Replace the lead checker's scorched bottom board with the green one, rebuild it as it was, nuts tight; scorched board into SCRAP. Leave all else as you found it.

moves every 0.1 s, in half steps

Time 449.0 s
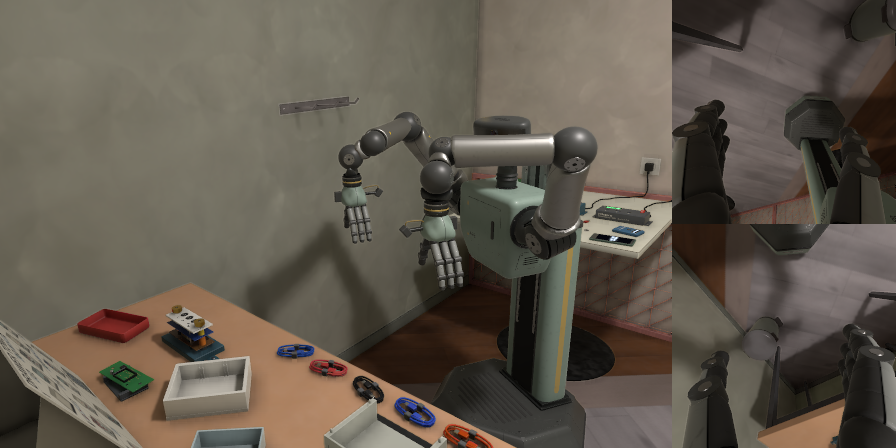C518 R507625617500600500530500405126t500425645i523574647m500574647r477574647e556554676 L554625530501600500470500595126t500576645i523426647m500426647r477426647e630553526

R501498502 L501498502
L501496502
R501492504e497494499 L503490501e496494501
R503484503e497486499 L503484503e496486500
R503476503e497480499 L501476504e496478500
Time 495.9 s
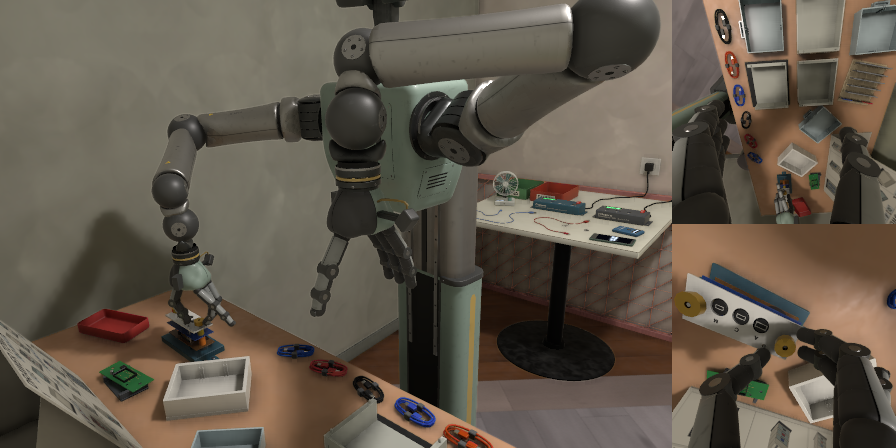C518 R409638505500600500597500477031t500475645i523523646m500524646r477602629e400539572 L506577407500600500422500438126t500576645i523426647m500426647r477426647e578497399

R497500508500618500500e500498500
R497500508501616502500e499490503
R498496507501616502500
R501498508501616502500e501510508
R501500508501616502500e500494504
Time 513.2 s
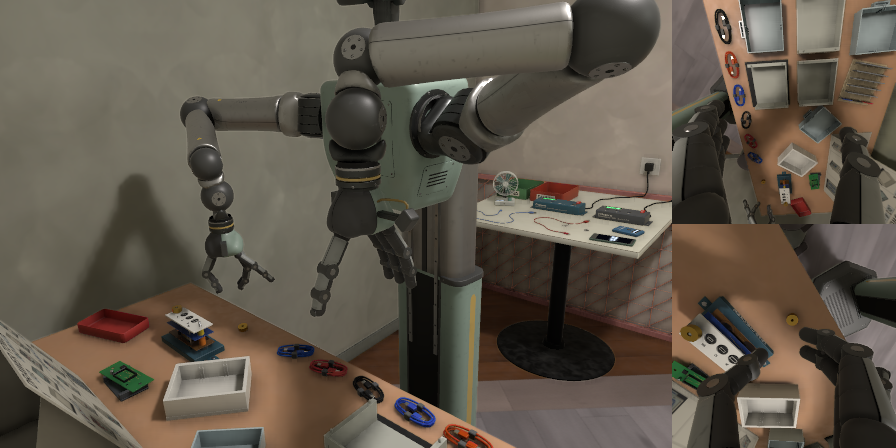C518 R424628530500600500599500516036t500472645i523526647m500526647r477603629e403529593 L506578407500600500422500438126t500576645i523426647m500426647r477426647e578497399

R468494500501592502500
R468498500501594502500e501498504
R470498499500592500500e501496504
R468498500500594500500
R468500500501592502500
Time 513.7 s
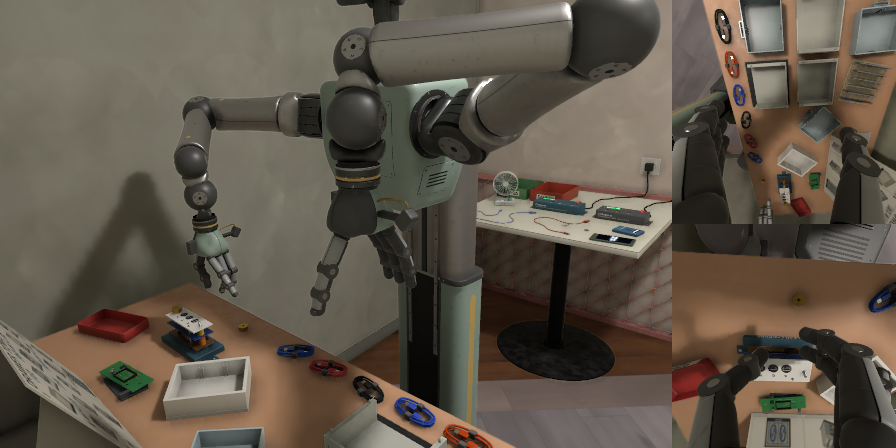C518 R415627529501600500575499434036t500473645i523526647m500526647r477603629e404529596 L506577407500600500422500438126t500576645i523426647m500426647r477426647e578497399

R468500500501590502500
R470498499501590502500
R470500499501592502500e499500498 Le496502500
R468500500500594500500e500498496
R468498500500592500500
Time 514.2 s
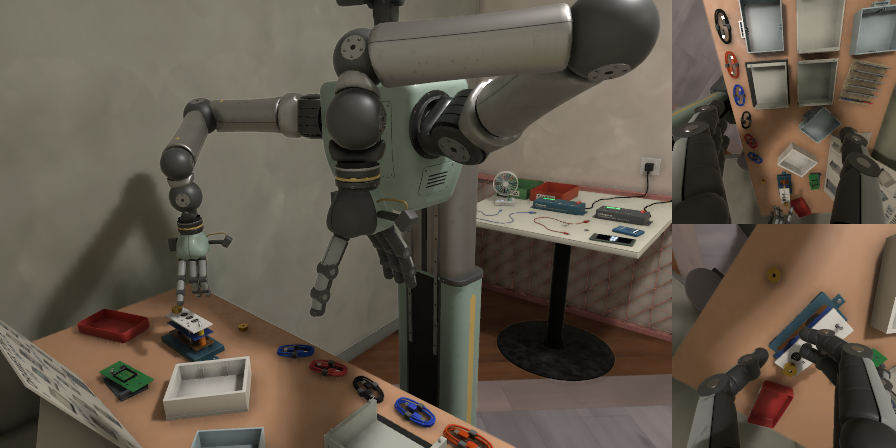C518 R406628528500600500498500400036t500473645i523526647m500526647r477603629e404530596 L506577407500600500422500438126t500576645i523426647m500426647r477426647e578497399

R470498499501592502500
R470500499501590502500
R468498500501594502500
R468502501501592502500e498502494
R470506499501592502500e494502490
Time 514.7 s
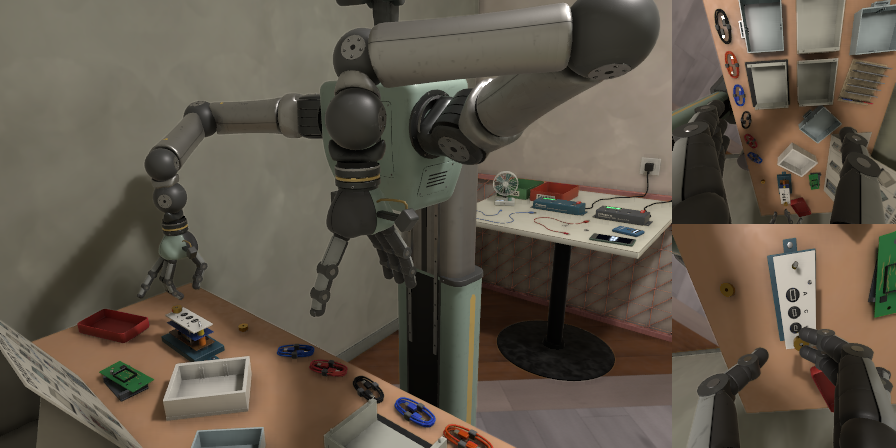C518 R397628528500600500422500437036t500473645i523526647m500526647r477603629e404532596 L506578407500600500422500438126t500576645i523426647m500426647r477426647e578497399

R471516498501588502500e498512488
R474534499501580502500e498520488
R481548501499558503500e498524488
R492548501498526501500e497522486
R499534503
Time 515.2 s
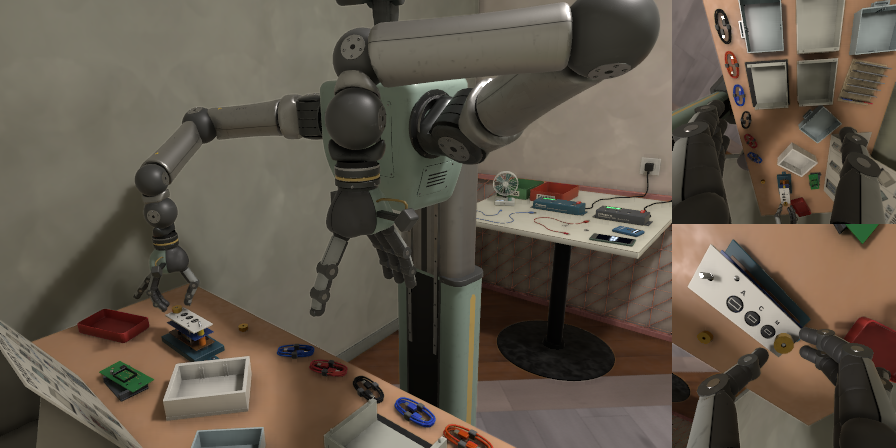C518 R390638527500600500400500492036t500473645i523526647m500526647r477603629e403536593 L506577407500600500422500438126t500576645i523426647m500426647r477426647e578497399

R503514501
hold
hold
hold
Rt500504500i500496500m500496500
R501500502t500508500i500493500m500492500
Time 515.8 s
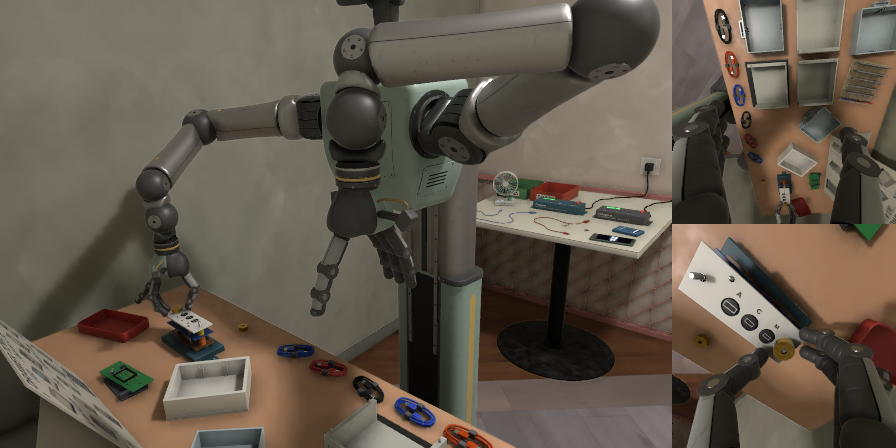C518 R391640527500600500400500492034t500473645i523525647m500525647r477603629e403537593 L506577407500600500422500438126t500576645i523426647m500426647r477426647e578497399

R501500502500498500500t500511500i500490500m500489500
R501498502500496500500t500512500i500489500m500488500
R503498501500496500500t500504498i500498499m500497498r500499501
R503500501500494500500t500504497i500499498m500495497r500496504
R502500499500492500500t500510496i500495498m500489496r500494505
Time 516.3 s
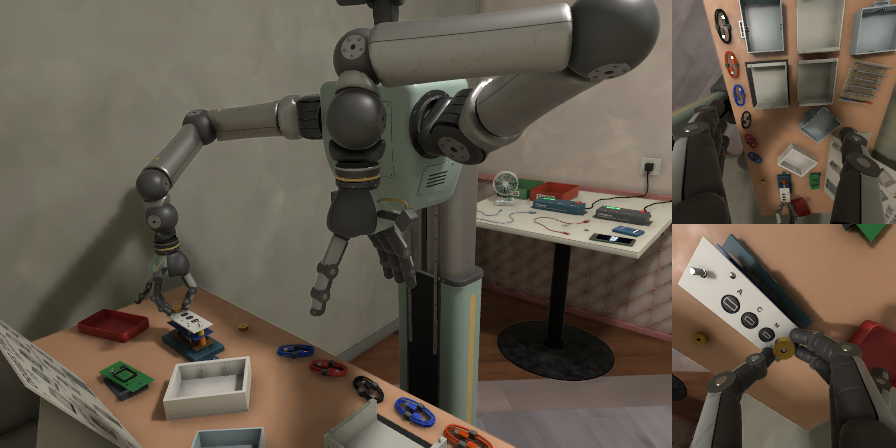C518 R390640528500600500401500489021t500481645i523516646m500520647r477602630e403537593 L506577407500600500422500438126t500576645i523426647m500426647r477426647e578497399

R502498499500492500500t500511497i500493499m500488497r500494505
R502498499500492500500t500511497m500488497r500494504
R501498497500486500500t500511497i500495499m500487497r500494505
R499498498498460501500t500511496m500486496r500493505
R499498496498430501500t500512496i500494498r500494504
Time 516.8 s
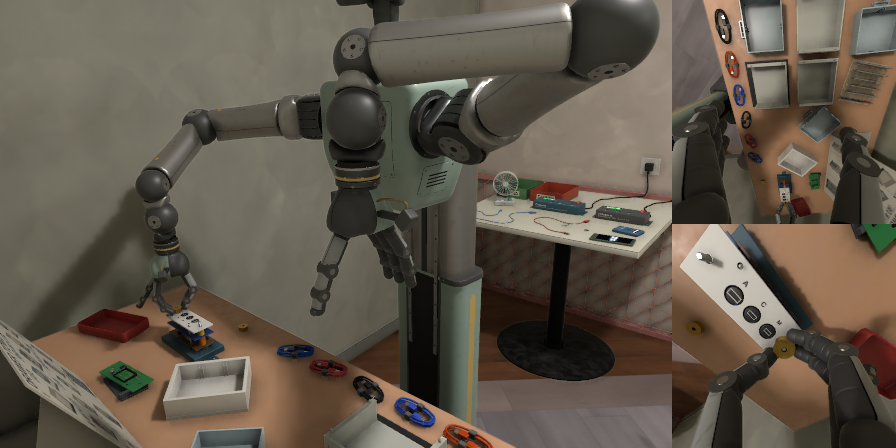C518 R390640528500600500404500472016t500484645i523512646m500518648r477593637e403537593 L506577407500600500422500438126t500576645i523426647m500426647r477426647e578497399

R498498494499406498500t500513495i500493497m500486495r500498501e494490485
R500498489499398498500i500490496r500499501 Le496496501
R508496488499432498500t500511495i500488495r500498501
R515496490499470498500t500510495i500488496m500491496
Rt500511495i500487496m500493497r500499500
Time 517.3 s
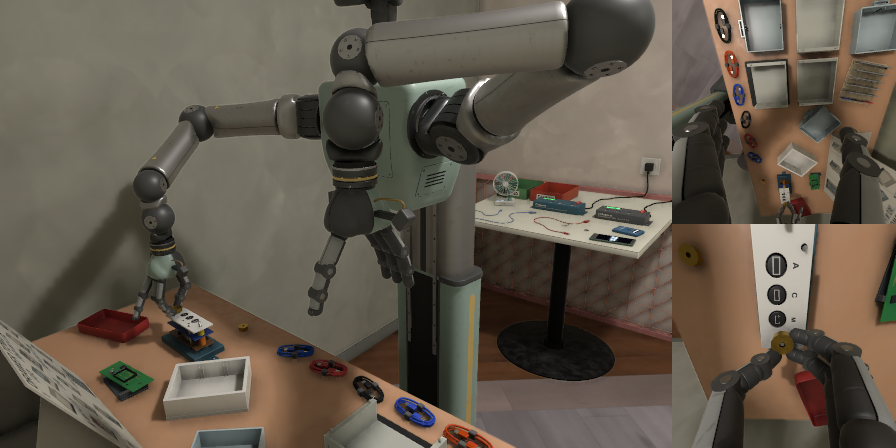C518 R388640528499600500438500421004t500488643i523515646m500510645r477587641e402534591 L505578408500600500422500438126t500576645i523426647m500426647r477426647e578497399

Rt500512495m500492497r500498501
R514496492499492498500t500513494i500486495r500496502
R513496491499452498500
R513498489499406498500t500514493i500484494m500490496r500495502
R515498488499386498500i500483493m500490495r500495502
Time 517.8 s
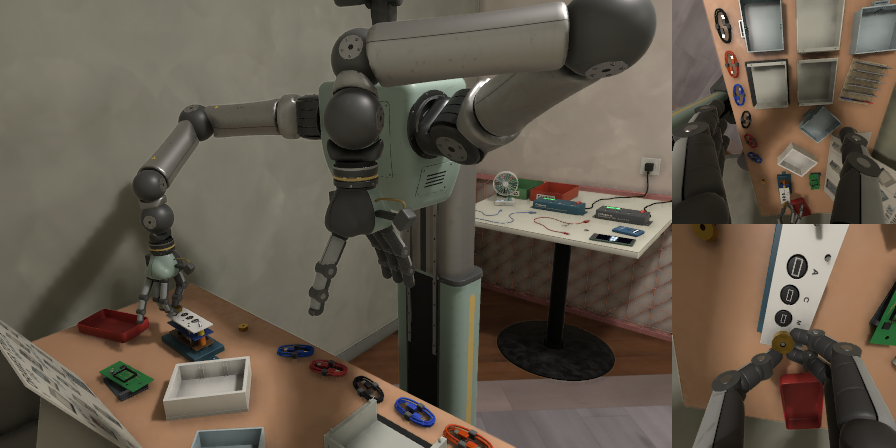C518 R387640527499600500469499405003t500489643i523516646m500510645r477583642e402533591 L505577408500600500422500438126t500576645i523426647m500426647r477426647e578497399

R518496491501382497500
R519496495501382497500i500484494m500489495r500497502e497484480
R519498499503382497500
R520498503503382497500
R520498507501382497500
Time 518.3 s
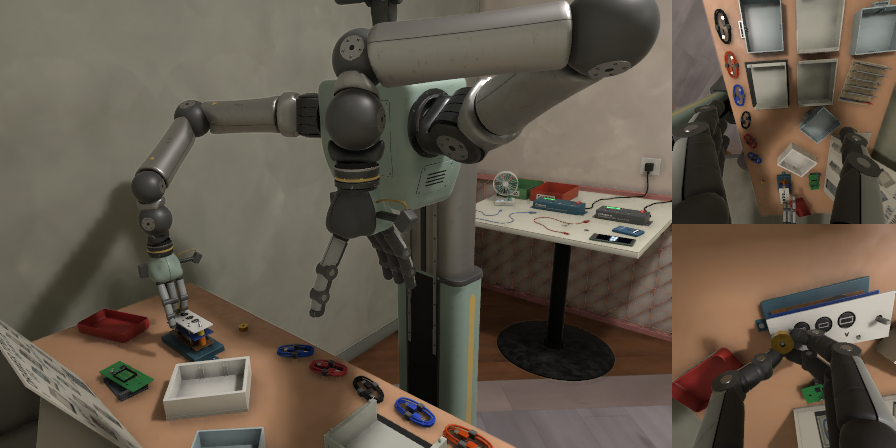C518 R388640523500600499570500429002t500489643i523515646m500509645r477579645e401530587 L506578407500600500422500438126t500576645i523426647m500426647r477426647e578497399

R517498511501384497500e499498496
R514498514504382499500
R511498517504382499500
R507498519502386499500e500504504
R503498520502384499500e500500504
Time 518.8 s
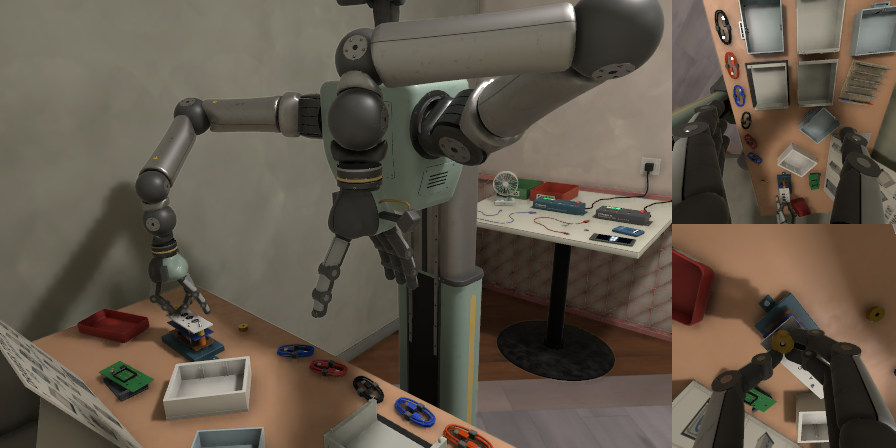C518 R392640522501600499596500528001t500489643i523516646m500508645r477578645e401530586 L506578407500600500422500438126t500576645i523426647m500426647r477426647e578497399

R500498522501382502500e501502504
R495498521501386502500e501504508
R490498519501386502500e501496502
R488498518501384502500e501498502
R484498515501384502500e500502506
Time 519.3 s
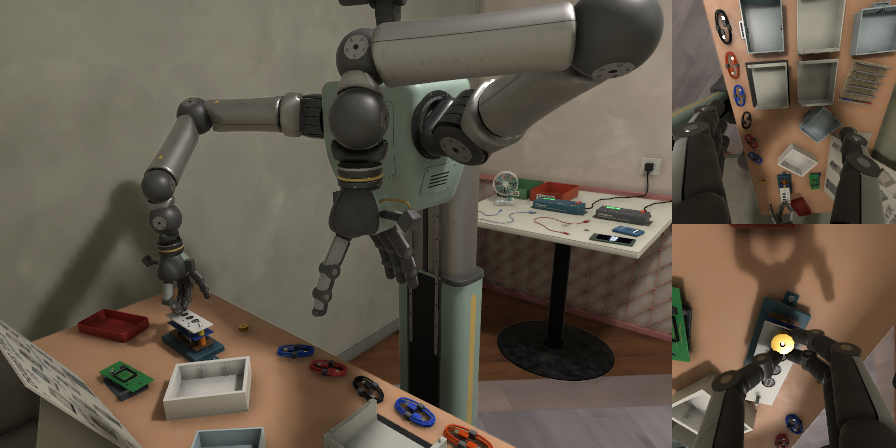C518 R394640525501600500520500598001t500489643i523515646m500508645r477578645e402530588 L506577407500600500422500438126t500576645i523426647m500426647r477426647e578497399

R483498511498384501500
R481498507498386501500e500500506
R480498503498384501500e500500504
R480498499496386501500
R483496494496406501500
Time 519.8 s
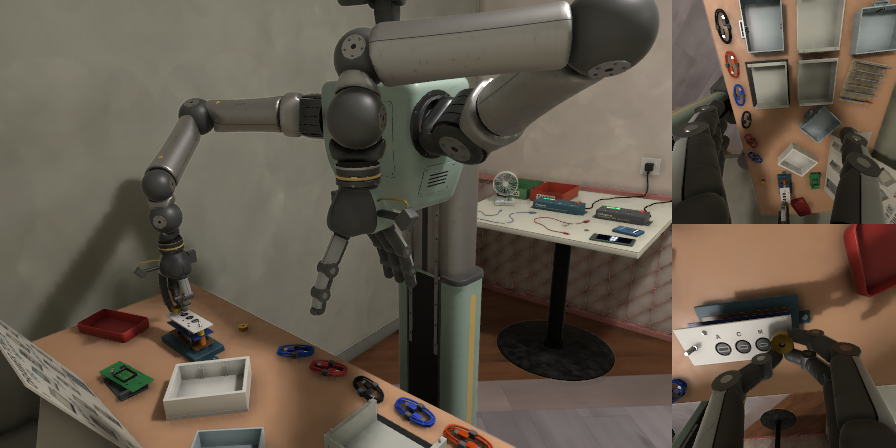C518 R393640529501600501424500564001t500489643i523515646m500508645r477578645e402530590 L506577408500600500422500438126t500576645i523426647m500426647r477426647e577497399

R488496490498424501500
R491498487498434501500e497478480
R492496486496448501500e497464471
R494496485496472500500e498470479
Re499490485
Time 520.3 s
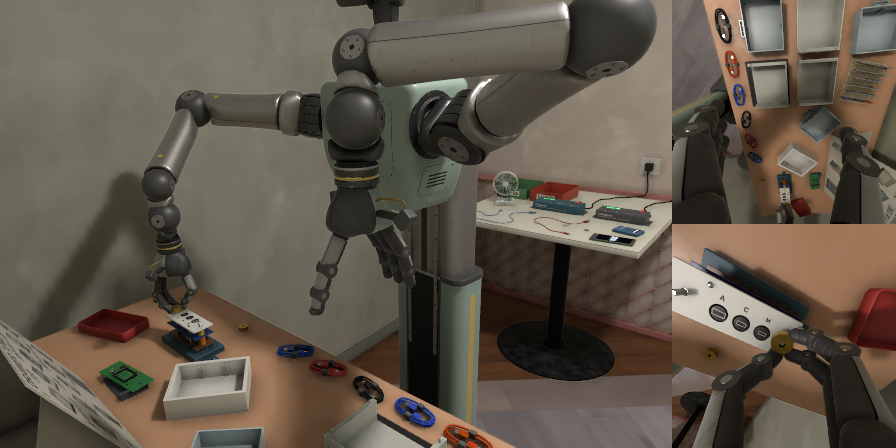C518 R391640530500600501402500518001t500489643i523515646m500508644r477578645e402524587 L506577408500600500422500438126t500576645i523426647m500426647r477426647e577497399

hold
hold
hold
R500498494t500508496i500491497m500495498
R501498504498504501500t500501500i500499500m500499500
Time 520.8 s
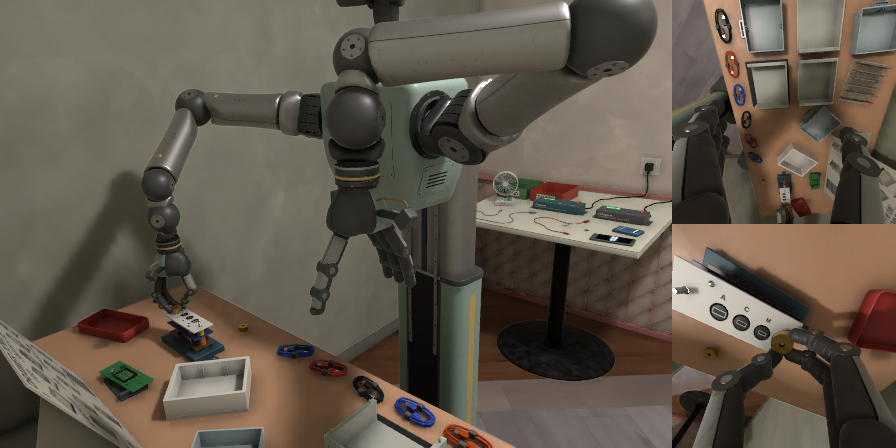C518 R391640530500600500401500517001t500489643i523515646m500508644r477578645e402524588 L506577408500600500422500438126t500576645i523426647m500426647r477426647e578497399

R502488506501522502500t500499500i500501500m500501500
R503480503501540502500e503514518
R502474499500546500500t500500499i500501500m500502500e503524525
R501474497500544500500t500499500m500502500
R503482490500530500500t500494500i500505500m500508501r500508496
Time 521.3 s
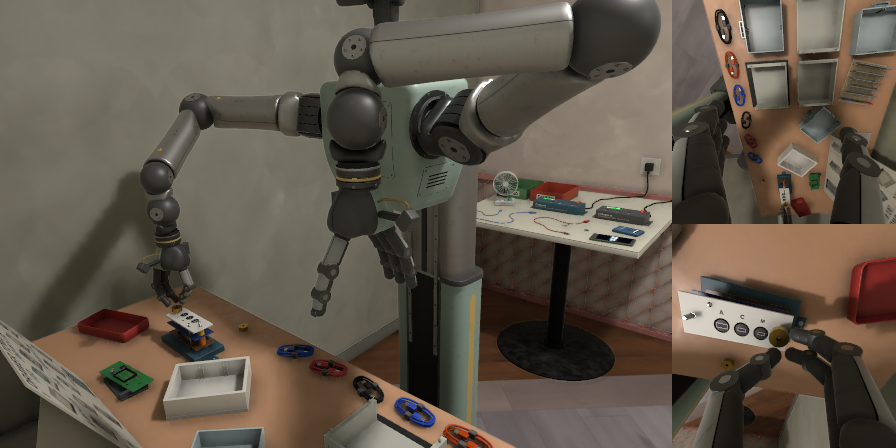C518 R391635530500600500412500547004t500488643i523517646m500509645r477578645e403527592 L506577407500600500422500438126t500576645i523426647m500426647r477426647e578497399

R504488481t500489501i500508500m500512501r500514492
R503494486500502500500t500489501m500512501r500514492
Ri500504500m500508501r500513491
Ri500501500r500512491
Rm500502501
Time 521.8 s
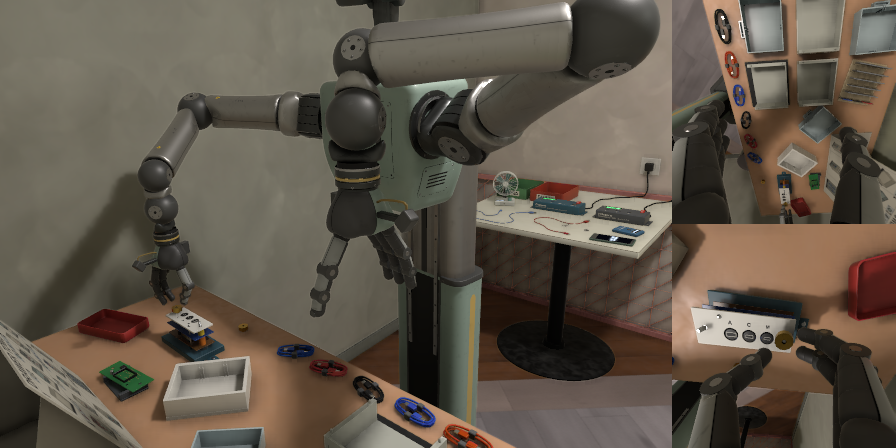C518 R392634527500600500415500552028t500476645i523524646m500522646r477597634e403526591 L506578407500600500422500438126t500576645i523426647m500426647r477426647e578497399

Rr500506495
hold
hold
R501508502500502500500
R501516504
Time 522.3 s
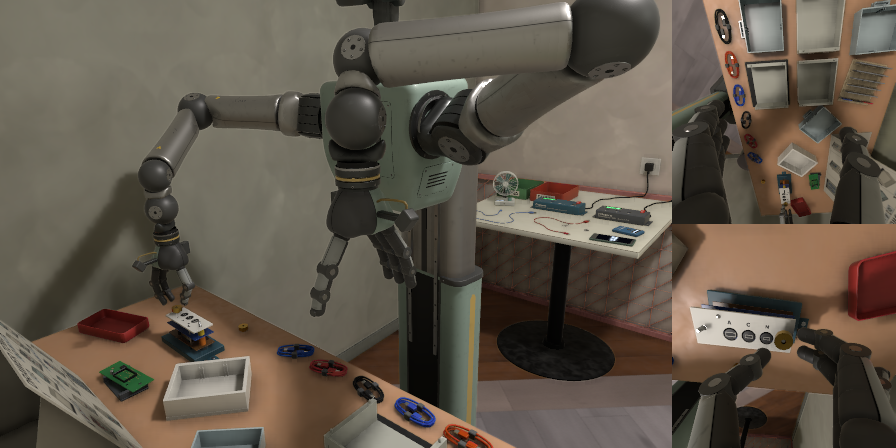C518 R392634527500600500415500552030t500476645i523524646m500523647r477602629e403526591 L506577407500600500422500438126t500576645i523426647m500426647r477426647e578497399

R501520504
R503518501
R503512501
hold
hold
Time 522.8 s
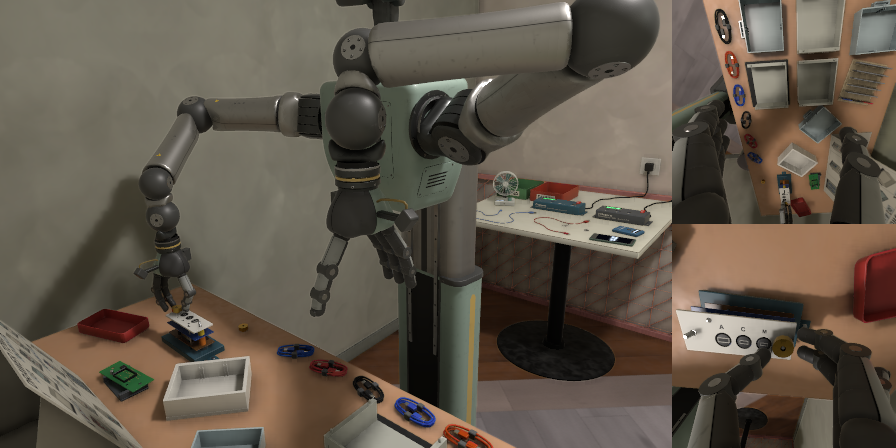C518 R392639527500600500415500553030t500476645i523524646m500523647r477602629e402528590 L506577407500600500422500438126t500576645i523426647m500426647r477426647e578497399

hold
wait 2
R501498502500502500500
R503498501501504502500
R503498501501506502500
R503498501500506500500
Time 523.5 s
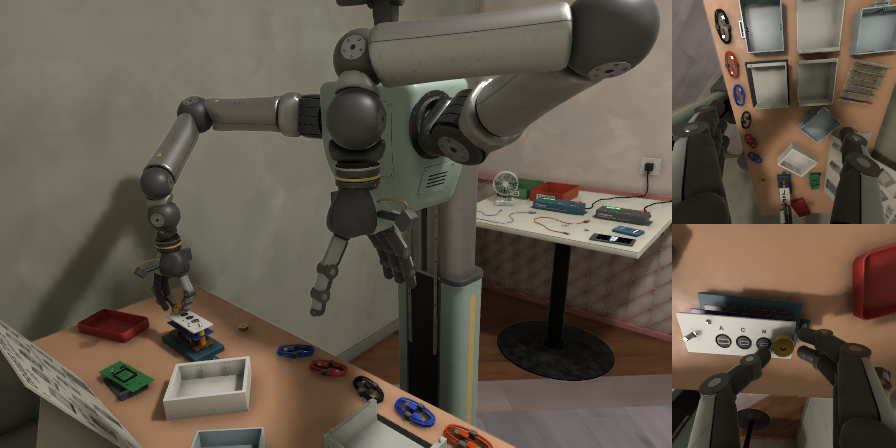C518 R392638527500600501417499555030t500476645i523524646m500523647r477602629e402528590 L506577407500600500422500438126t500576645i523426647m500426647r477426647e578497399

R500498500498506501500
R500498500498508501500
R503498501500508500500
R503498501500516500500
R504498499500542500500
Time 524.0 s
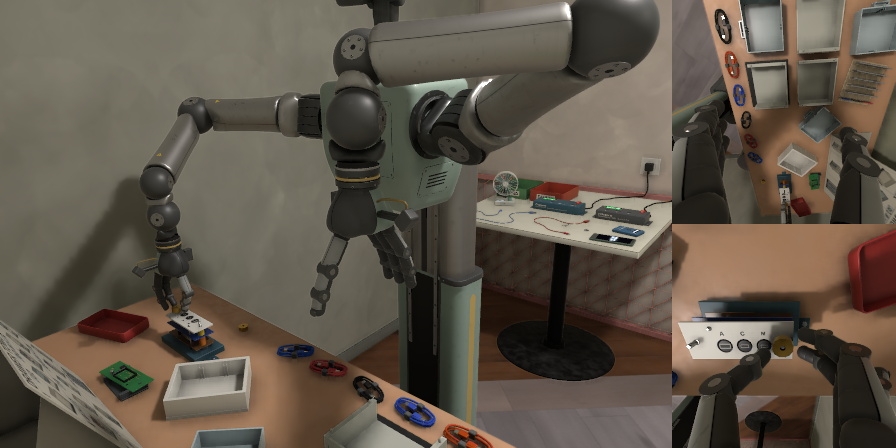C518 R392638527500600500424500566030t500476645i523524646m500523647r477602629e402529590 L506577407500600500422500438126t500576645i523426647m500426647r477426647e578497399

R505498496500574500500
R505498496501598502500e498508494
R502498495501610502500
R502500493501616502500
R500500496500618500500
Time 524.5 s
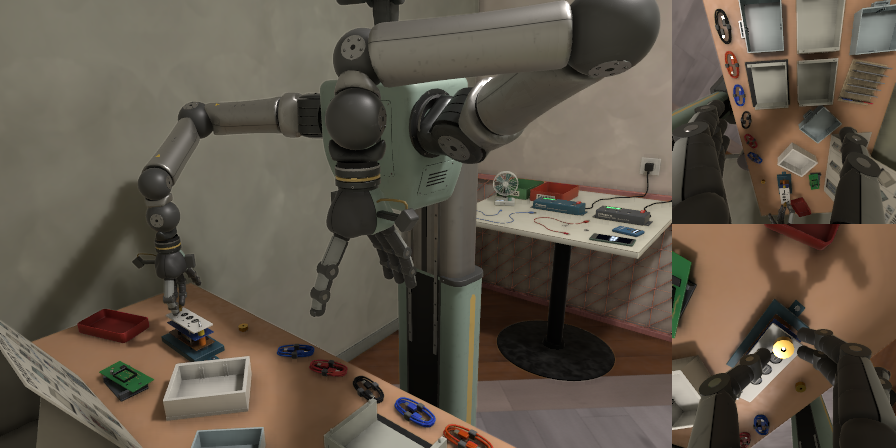C518 R392638526500600501511500599030t500476645i523524646m500523647r477602629e402532590 L506578407500600500422500438126t500576645i523426647m500426647r477426647e578497399

R499498496500618500500e498512494
R497500497501618502500
R496500495501618502500
R497498497501616502500e500510494
R496498500501618502500 Le496500500
